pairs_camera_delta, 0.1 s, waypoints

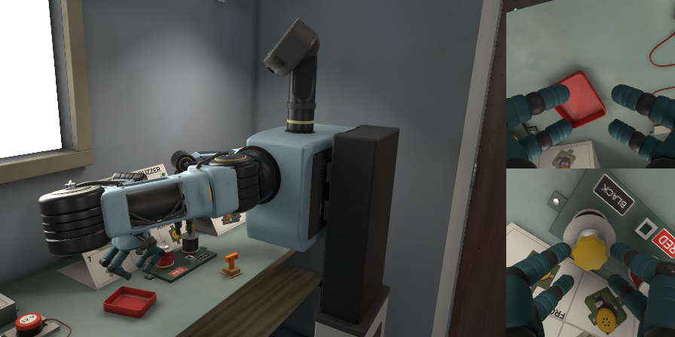R -225 193 1332, -2 97 24, 8 24 -97, 36, tips 19 -26 131, 19 26 131, -19 26 131, -19 -26 131. L -283 256 961, -3 97 24, -71 15 -69, 32, tips 19 24 109, 19 -24 109, -19 -24 110, -19 24 109. Base. Camera 622, 3 -97 -24

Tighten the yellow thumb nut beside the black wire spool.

R: position x=+7 y=+3 z=-14 rotation rx=+1.3 ry=-53.1 rz=-13.2 grip=-1 thumb thumb_x=+0 thumb_y=+0 thumb_z=+0 index index_x=+0 index_y=+0 index_z=+0 middle middle_x=+0 middle_y=-1 middle_z=-1 ring ring_x=+0 ring_y=+0 ring_z=-1 | L: position x=+0 y=+0 z=+0 grip=-1 thumb thumb_x=+0 thumb_y=+0 thumb_z=+0 index index_x=+0 index_y=-1 index_z=-1 middle middle_x=+0 middle_y=+0 middle_z=+0 ring ring_x=+0 ring_y=+0 ring_z=+0 | base forward=+0 left=+1 turn_left=+0.0
